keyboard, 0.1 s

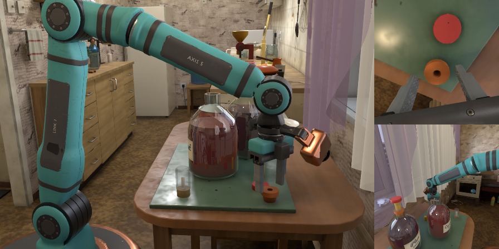R 195 384 833, 0 100 0, 83 0 56, 62. Camera 442, -1 26 97, 100 3 0

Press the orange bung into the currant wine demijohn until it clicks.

> f2 s1
